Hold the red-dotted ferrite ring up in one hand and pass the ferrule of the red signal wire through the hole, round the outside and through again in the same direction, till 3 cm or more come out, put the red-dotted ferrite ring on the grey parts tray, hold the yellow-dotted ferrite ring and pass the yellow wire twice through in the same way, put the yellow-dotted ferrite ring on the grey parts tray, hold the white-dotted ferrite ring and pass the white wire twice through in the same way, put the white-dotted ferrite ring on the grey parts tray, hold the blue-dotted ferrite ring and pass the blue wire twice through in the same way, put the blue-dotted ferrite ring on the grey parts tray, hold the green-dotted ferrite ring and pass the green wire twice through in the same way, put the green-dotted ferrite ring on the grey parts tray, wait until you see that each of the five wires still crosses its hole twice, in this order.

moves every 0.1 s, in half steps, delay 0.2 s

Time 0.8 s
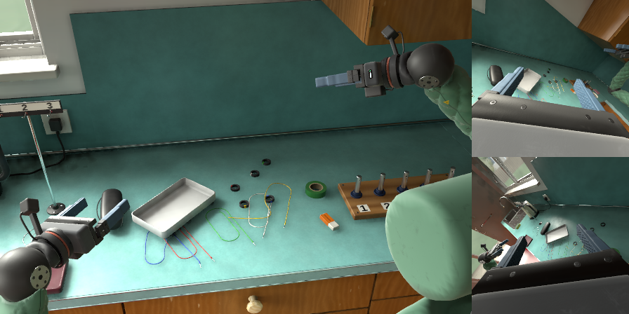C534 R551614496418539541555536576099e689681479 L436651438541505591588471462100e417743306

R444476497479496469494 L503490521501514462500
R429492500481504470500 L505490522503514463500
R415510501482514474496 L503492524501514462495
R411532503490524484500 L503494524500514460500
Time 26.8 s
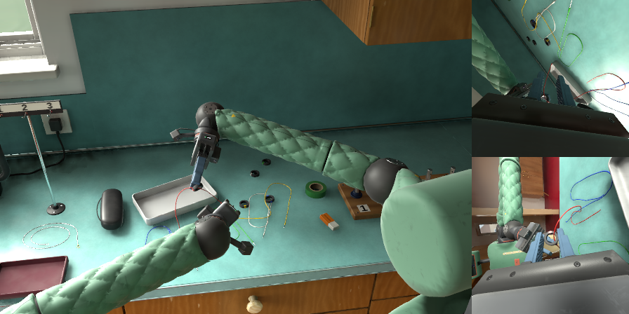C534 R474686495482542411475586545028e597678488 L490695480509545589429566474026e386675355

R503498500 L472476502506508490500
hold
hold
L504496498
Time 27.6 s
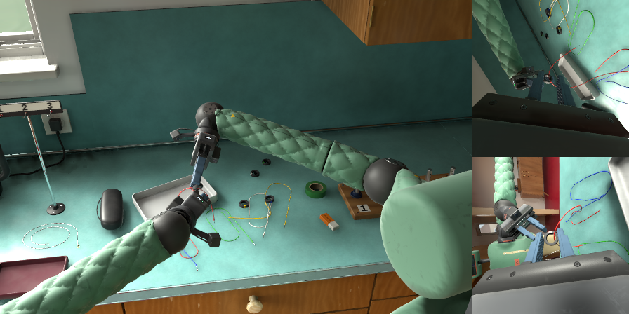C534 R474686495482542411475586545028e597679488 L480686480523537590437576485026e382669338

hold
hold
hold
hold
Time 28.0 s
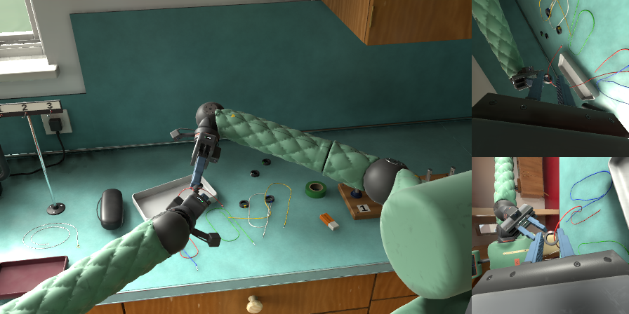C534 R474686495482542411475586545028e597679488 L479686480523537590437576485026e382669338

hold
hold
hold
hold
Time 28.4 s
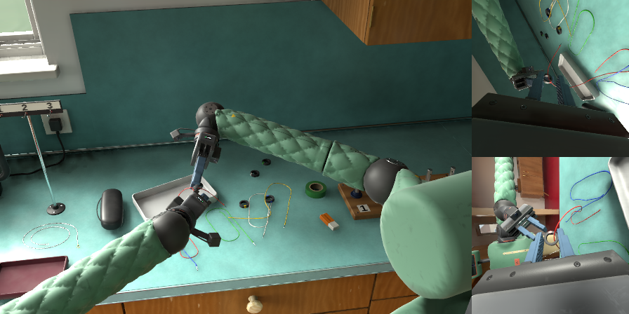C534 R474686495482542411475586545028e597679488 L479686480523537590437576485026e382669338

hold
hold
hold
hold
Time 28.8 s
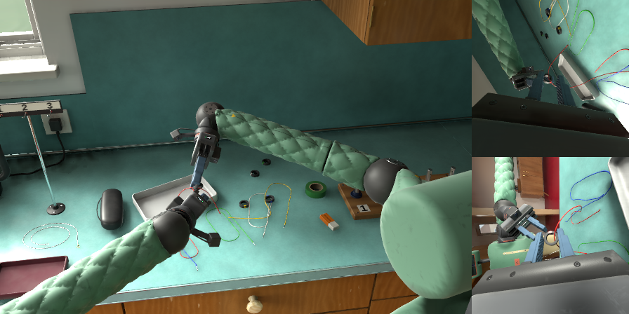C534 R474686495482542411475586545028e597679488 L479686480523537590437576485026e382669338

hold
L505502510507494504500
L507508519515486510500
L511512528520482514500
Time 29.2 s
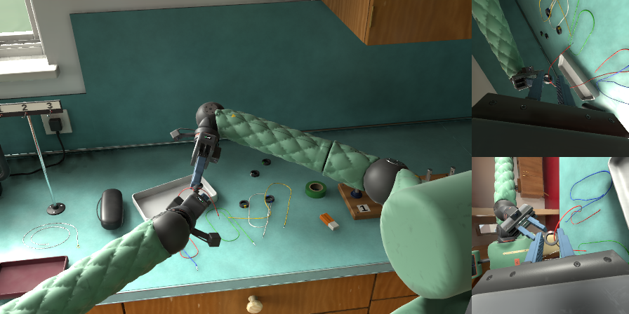C534 R474686495482542411475586545028e597679488 L479686480523537590437576485026e382669338

L511510530522480514500
L510510532524478515500e520560557
L510510532524478515500e523562556
L508510536521482513500e526556556
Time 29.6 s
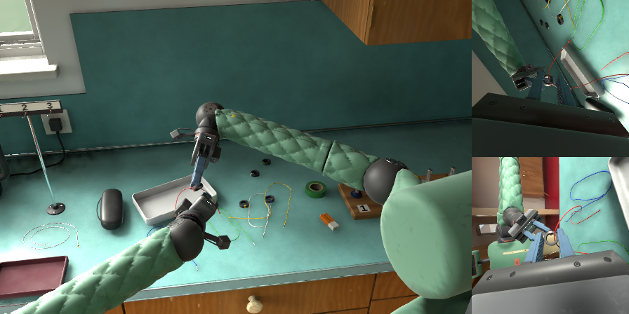C534 R474686495482542411475586545028e597679488 L481689486510527596432572487026e385678346

L506508542516486509500e524548552
L503506542
L503502534503498503500
L501498517
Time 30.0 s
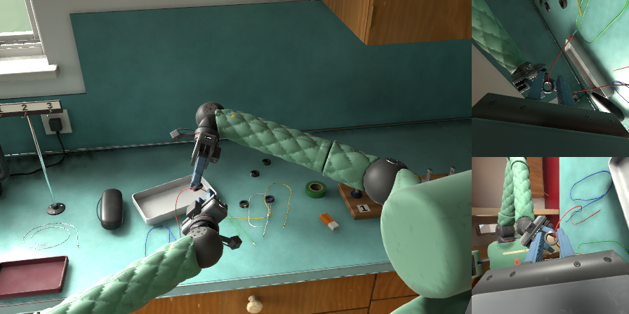C534 R474686495482542411475586545028e597679488 L482692493496513599428568488026e389689357

L502496504
R503496497
L503496500500500500474
hold
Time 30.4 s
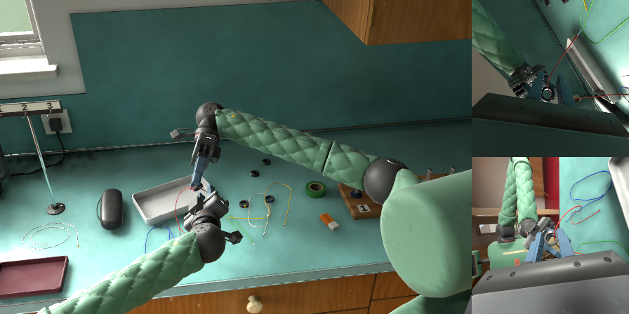C534 R474686495482542411475586545028e597679488 L482692498495512599427567488026e391691360

hold
hold
L502496494
L497494482498502499500
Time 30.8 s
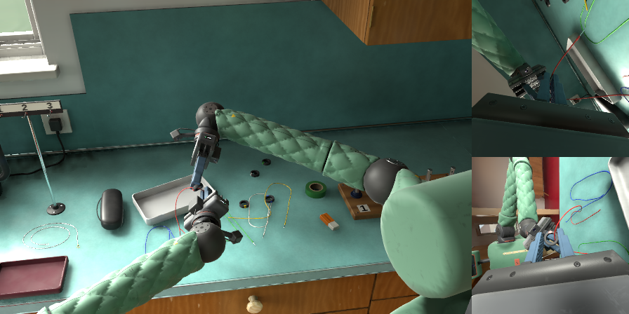C534 R474686495482542411475586545028e597679488 L482692499495512599427568488005e391691361

L490492468496506499500
L481490455494512498500
R503496497502500501500 L475488447490516497500
R504496498505498507500 L467476456487520494500e473434421
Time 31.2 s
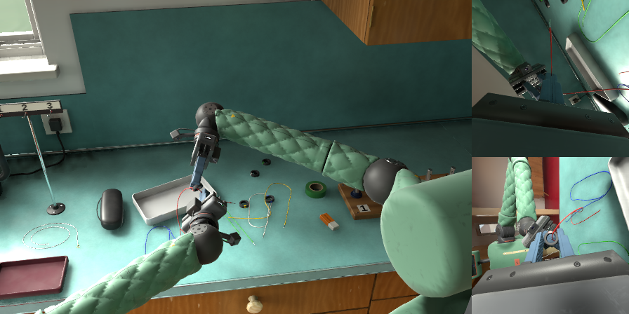C534 R474686495482542411475586545028e597679488 L480692495497513599427568488000e389689357

R504496498507498514500 L463462476482522490500e477424435
R504496501507498519500 L459450499480524486500e482420453
R506496500507498522500 L459442515478522486500
R504496498509498521500 L458438522474514488500
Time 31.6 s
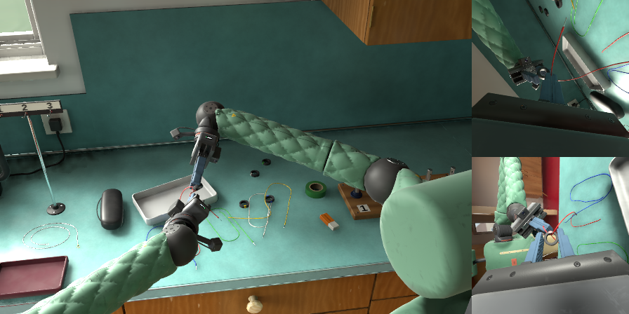C534 R474686495482543412472584547028e598679488 L475689488508520598429569491000e384676341

R504496498509498521500 L461436521471506491500
R503494497510498522500 L465438523467500495500
R504494498509498523500 L466440524463494497500
R505496497509496523500 L469438524462492499500
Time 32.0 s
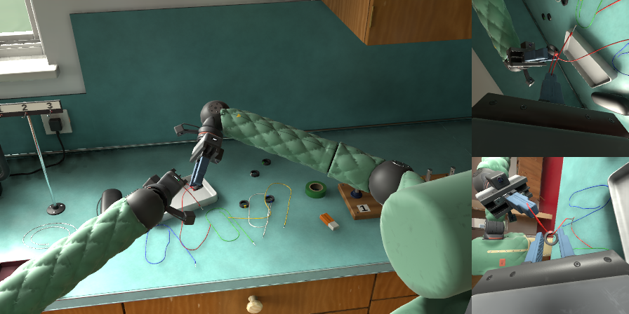C534 R474686495476545414458575551028e601681488 L464676491522537590434574486000e382661337

R505498497510496522500 L473444522464492498500
R503496497509498521500 L484452525469492502500e512464569
R503494497507498519500 L495460530475490505500
R503494497507498519500 L502454547471488509500
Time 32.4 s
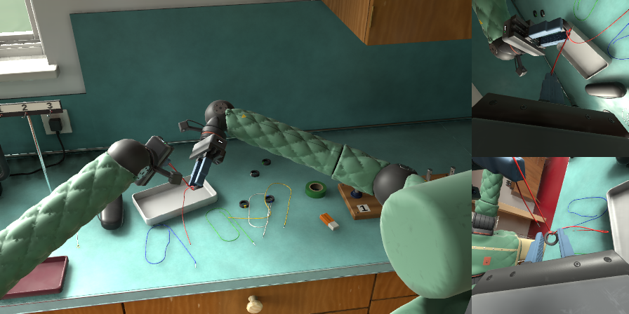C534 R475686495470547417446564555028e605684488 L457665496520559579437569465000e382653346

L509446563466484513500
L517450570466480524500
R503496497500500500500 L503496497500500500500
hold
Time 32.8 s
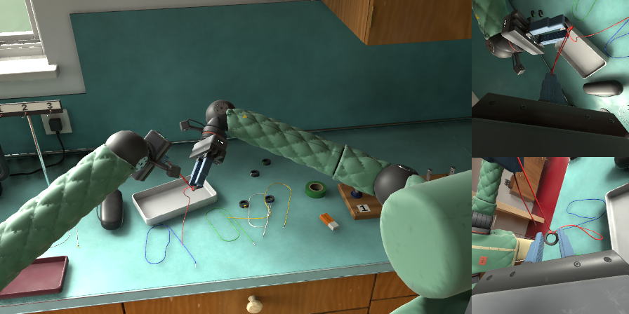C534 R475686495470547417445562556028e605684488 L457665496519560577437568463000e382652347

R512498510 L513550454
R501494493 L494538439
R489488482 L480516446
hold
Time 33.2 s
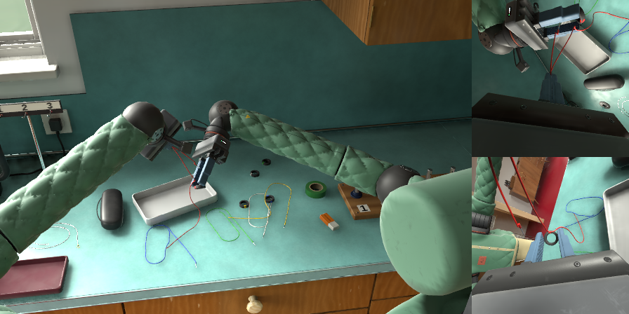C534 R476687497469546417445562556028e606685488 L460662503514567573435562456000e384649357

hold
R506502505 L508504507
R506498502 L507500504
hold
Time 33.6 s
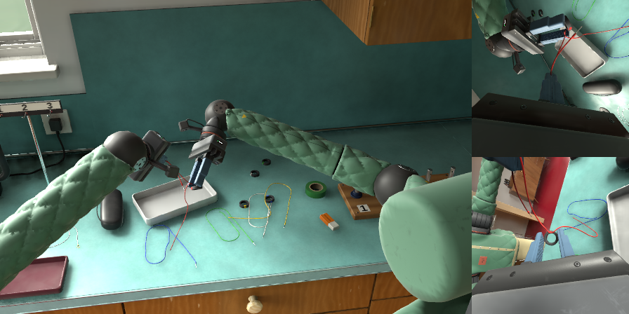C534 R474685494470547417445562556028e605684488 L457664496519560578437568463000e382652347

hold
hold
hold
hold
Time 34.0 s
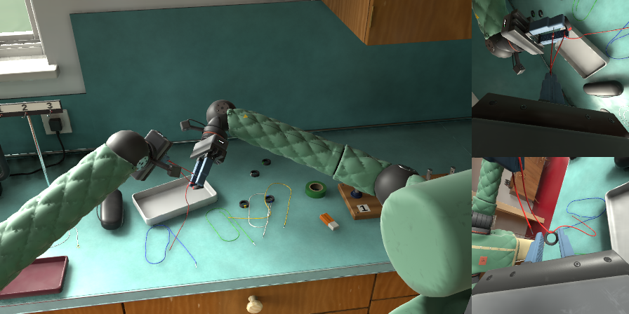C534 R475686495470547417445562555028e605684488 L457665496519560577437568463000e382652347

hold
hold
hold
R503496497
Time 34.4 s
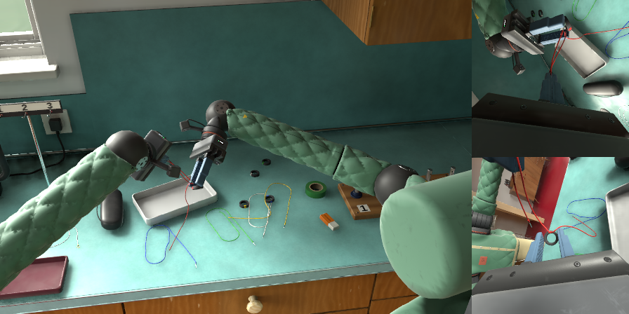C534 R475686495470547417445562555028e605684488 L457665496519560577437568463000e382652347

hold
hold
hold
hold
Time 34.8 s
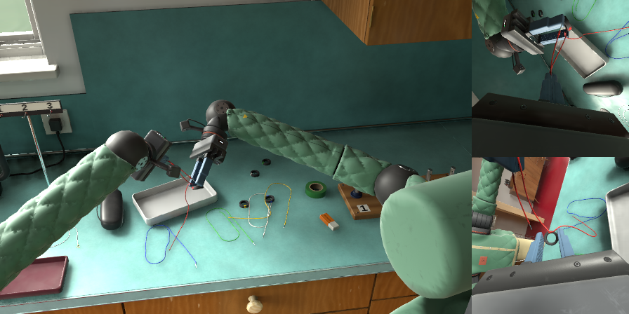C534 R475686495470547417445562555028e605684488 L457665496519560577437568463000e382652347

hold
hold
hold
hold
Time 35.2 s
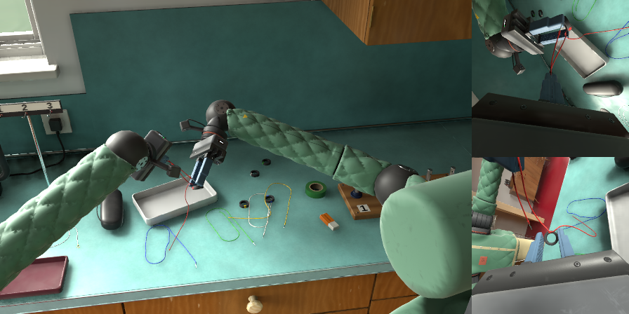C534 R475686495470547417445562555028e605684488 L457665496519560577437568463000e382652347

hold
hold
hold
hold
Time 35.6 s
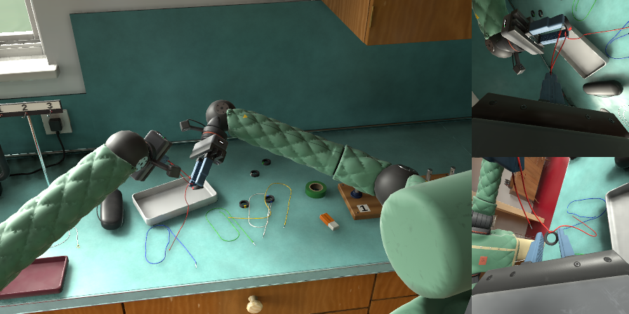C534 R475686495470547417445562555028e605684488 L457665496519560577437568463000e382652347

R510500495502500504500 L494490495499498507500
R516502490502500507500 L487484491498498514500
R523504488502500507500 L498482496500496521500
R525504487503500508500 L517484504499494526500
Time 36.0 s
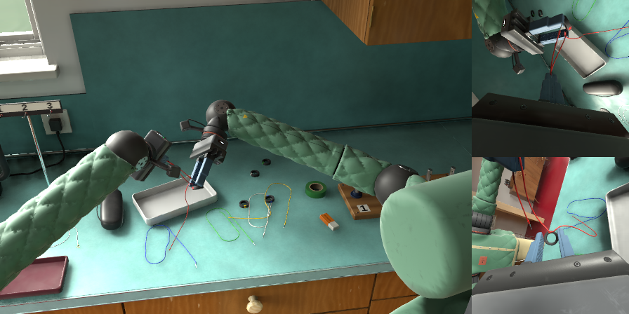C534 R475686495469547417444562556028e606684488 L456665496518561577436567462000e382652347

R523506488503500508500 L533490510498494527500
R521504491502500507500 L535494512498494524500
R511500493 L533500510499494523500
R504498495500498503500 L532504509500496518500
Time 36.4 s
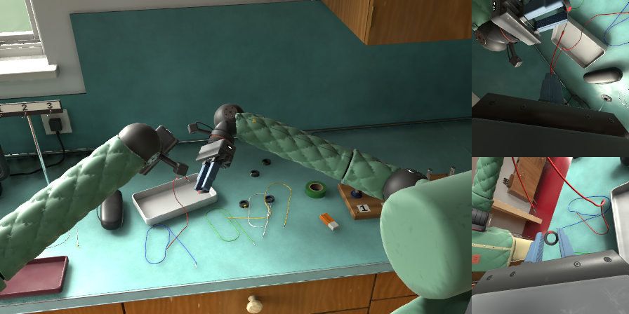C534 R479687492466547418441557557028e612688489 L458662497505563577427555460000e384650353

L528508508500496513500
L522510505499498510500
L519508503499498507500
L514504502
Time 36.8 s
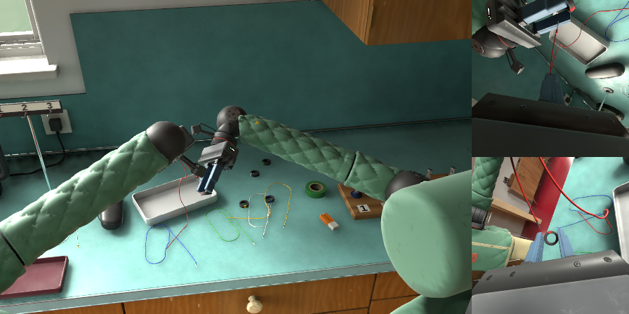C534 R480688492466546418440556557028e613689488 L464663499495564577422546457000e386649362

L510500501500500503500
L504498498
hold
hold
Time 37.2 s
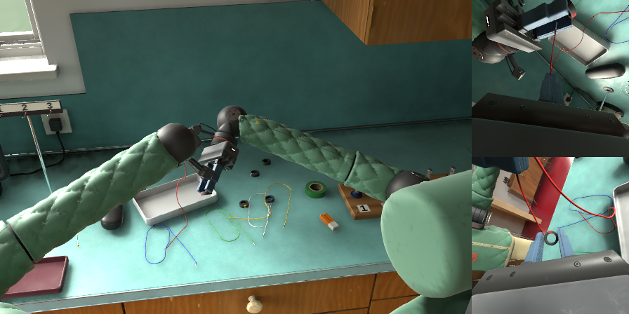C534 R480688492466546418440556557028e613689488 L467665500492564577421543456000e387649366

hold
hold
hold
hold
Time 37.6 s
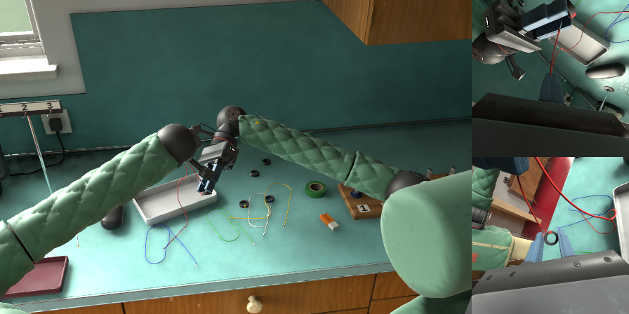C534 R480688492466547418440556557028e613689488 L466665500492564577421542457000e387649366

hold
hold
hold
hold
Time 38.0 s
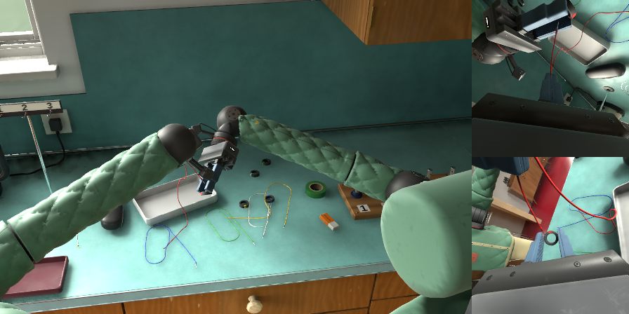C534 R480688492466546418440556557028e613689488 L467665500492564577421542457000e387649366

hold
hold
hold
hold
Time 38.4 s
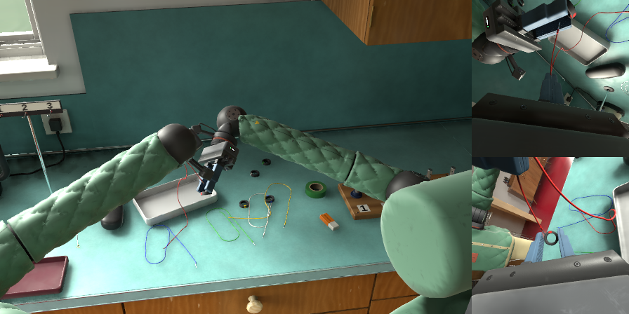C534 R480688492466546418440556557028e613689488 L466665500492564577421542456000e387649366

hold
hold
hold
hold
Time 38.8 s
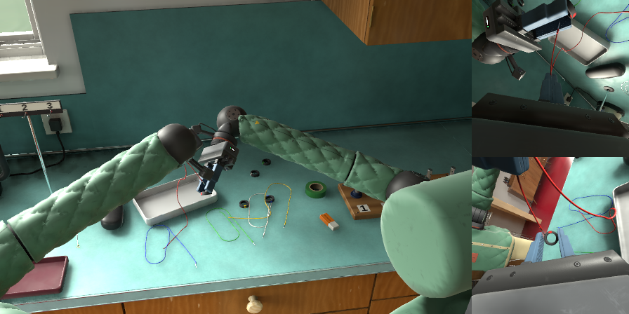C534 R480688492466546418440556557028e613689488 L466665500492564577421542457000e387649366

hold
hold
hold
hold
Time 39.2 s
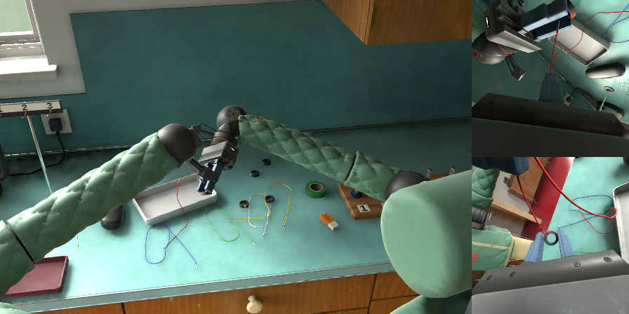C534 R480688492466546418440556557028e613689488 L467665500492564577421542457000e387649366

hold
L503506497e502502504
L502518494
L507522492
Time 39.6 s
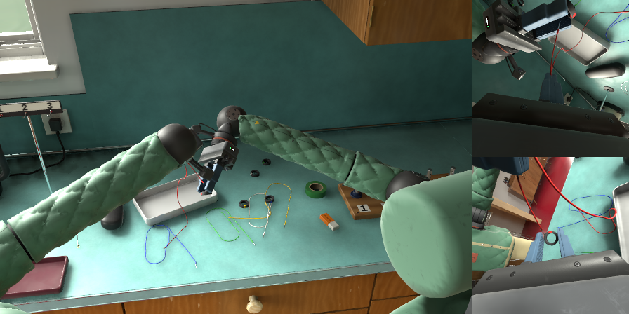C534 R480688492466546418440556557028e613689488 L467665500492564577421542457000e387649366

L512522492
L516518493
L518518494503498500500
L519522490507494498500
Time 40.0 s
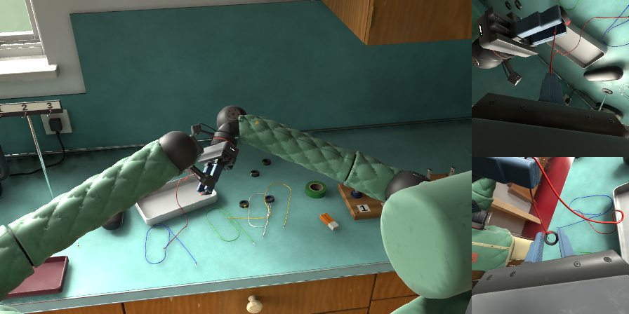C534 R480688492466546418440556557028e613689488 L467670499492564577421542457000e387650365

L517526486513488498500
L516530485517486499500
L516532487517486499500
L519532490518484497500e504530514
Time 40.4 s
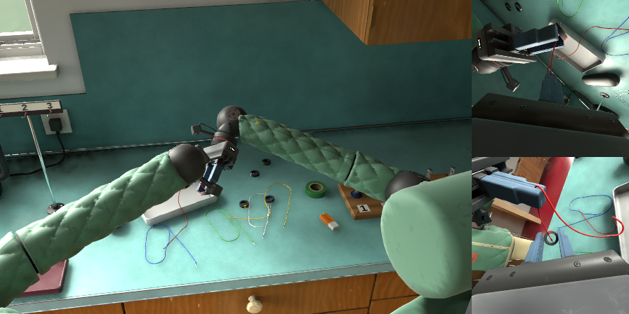C534 R480688492466546418440556557028e613689488 L470675497489560579423545455000e387654366

L521532494520484498500
L521526494520486498500
L520520496515488497500
L512510495510492498500
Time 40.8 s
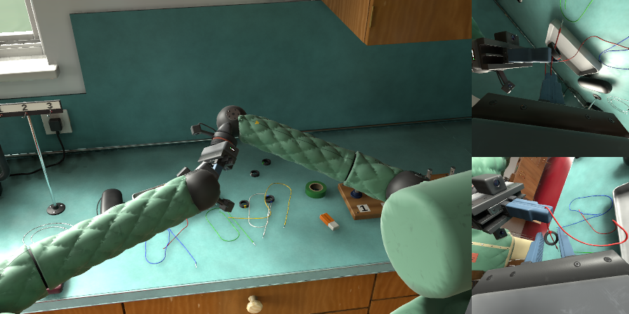C534 R480688492466546418440556557028e613689488 L473681495482551584428552453000e388660368

hold
hold
hold
hold
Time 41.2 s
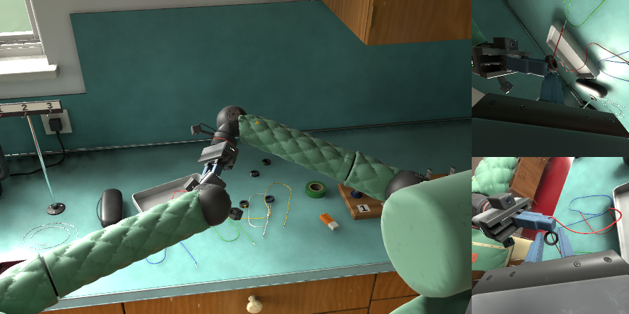C534 R480688492466546418440556557028e613689488 L475685495477544587432557453000e389664370

hold
hold
hold
L504496498
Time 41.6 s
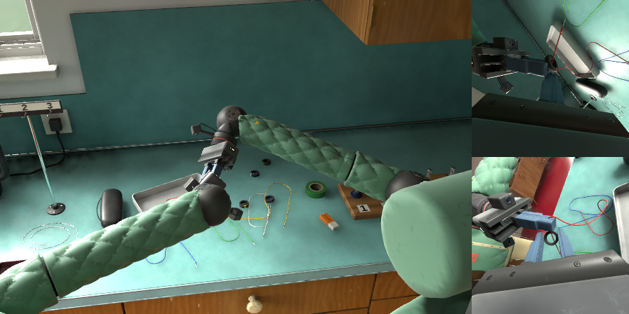C534 R480688492466546418440556557028e613689488 L475685495477544587432557453000e389664370

hold
hold
hold
hold
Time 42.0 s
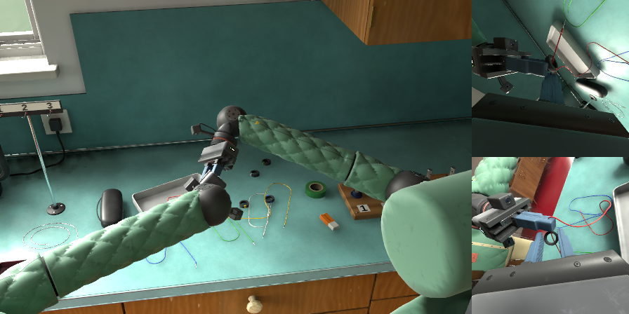C534 R480688492466546418440556557028e613689488 L476685495477544587432557453000e389664370

hold
L503496500500500500510
hold
hold
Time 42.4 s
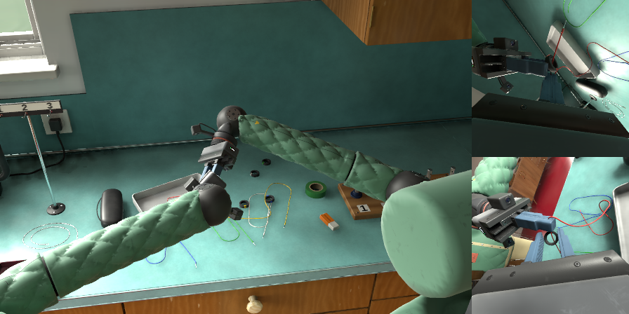C534 R480688492466546418440556557028e613689488 L476685495477544587432557453000e389664370

L503498497
L505494491
L506488481
L509478468
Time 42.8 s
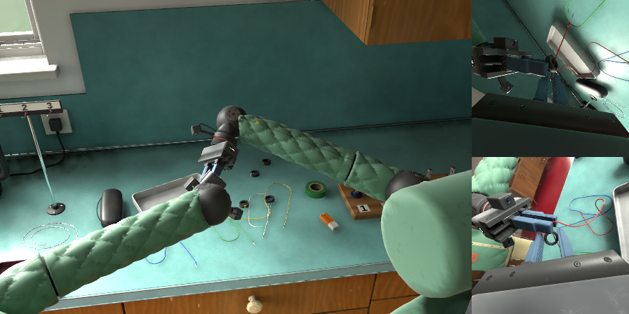C534 R480688492466546418440556557028e613689488 L476685495477544587432557453010e389664370

L513472454
L527480450495500503506e497490497
L545498457485502505500e509486529
L560516470476502506508
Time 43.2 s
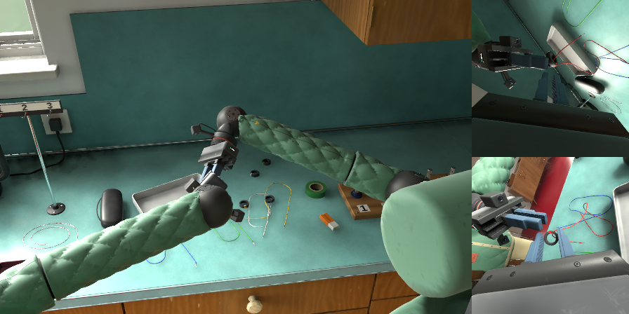C534 R480688492466546418440556557028e613689488 L477682489477544587432557453010e388663368

L564532481471502507500
R503494500 L556528490472502505503
L542522491478502505500
L526512491486502504500
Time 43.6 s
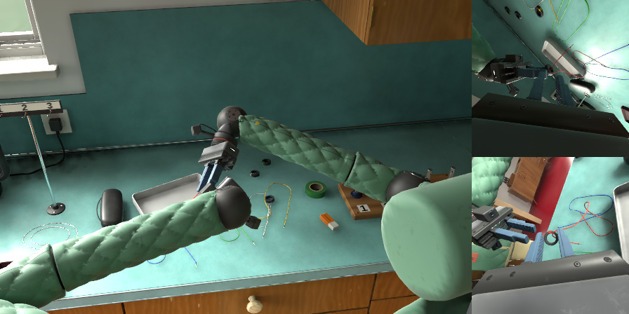C534 R480688492466546418440556557028e613690488 L487685482476555580429547447023e391661377

L514504493493500502500
R503496497
R501496498
hold
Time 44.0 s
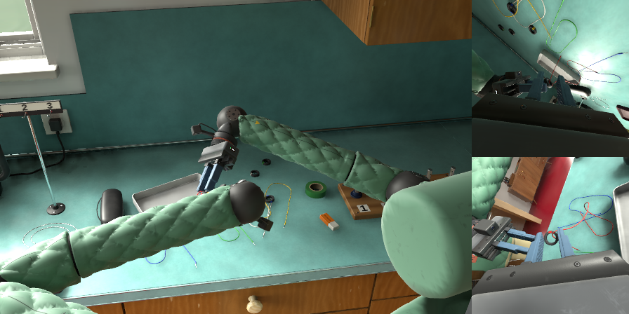C534 R480688492466546418440556557028e613689489 L492689481475563574428539443026e394660384

hold
hold
hold
hold
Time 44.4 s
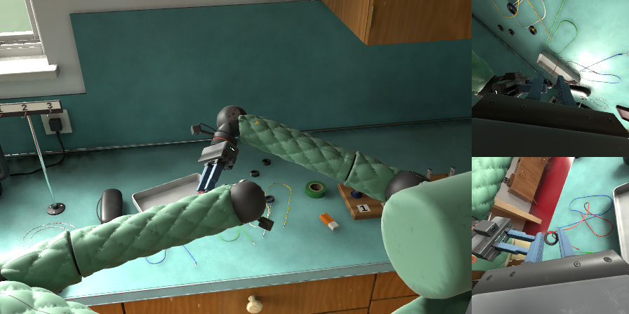C534 R480688492466546418440556557028e613689488 L493689481475563574428539443026e394660385

hold
hold
R503488500 L497494500509506508500
R502480501 L490490505520510517500e490504478
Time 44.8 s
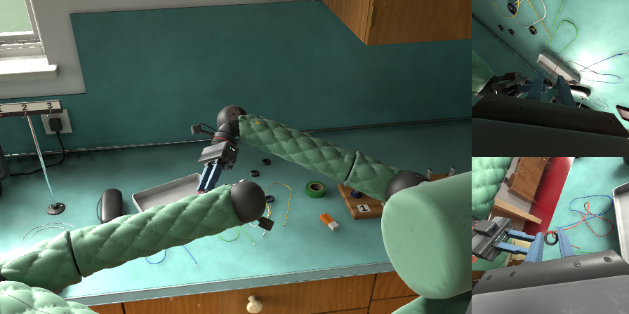C534 R480688492466546418440556557028e613689488 L493689481475563574428539443026e394660385

R502472501 L488490505526512522500e488504474
R502470501 L486488507527512523500
R503470503 L486490507527514523500
R500470503 L486488507529514525500
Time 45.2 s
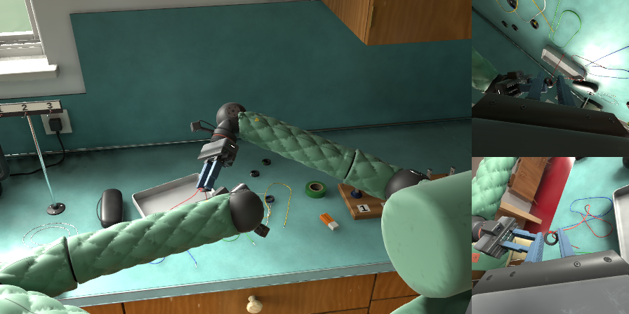C534 R480685492466546418439556557028e613688489 L491687482474552582421538451026e393660381

R500468503500502500500 L485488505530514523500
R500468503 L486486504530514523500
R503472503 L489488504529514525500e487512463
R502476501 L489486504530514526500
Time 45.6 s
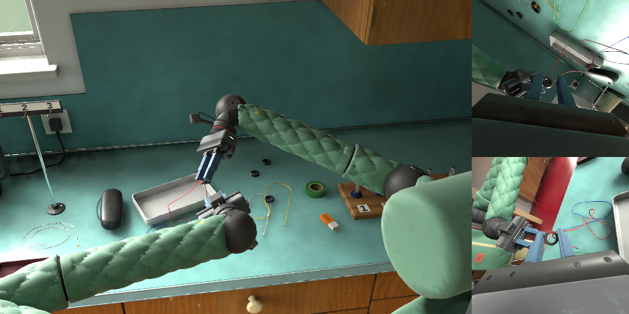C534 R480679493466547418440556557028e612685489 L487686484476530592412532466026e390664374

R502478501 L489488504529514525500
R502482501 L487490502530514523500
R503486500 L490488502529514522500
R503488500 L492488501524512521500e493510471
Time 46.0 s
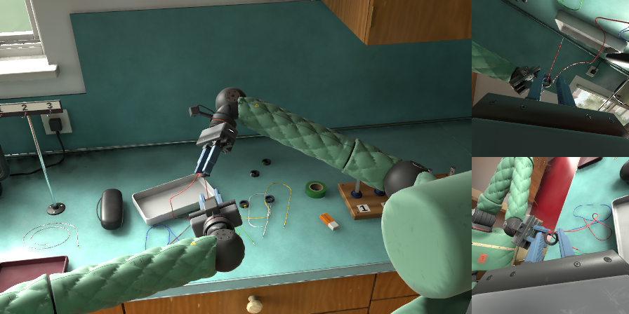C534 R479675494466547418440556557028e611682490 L484684485482507598404522481026e387666366

L497492500515508513500e498500487
Le500500497
hold
R504496498
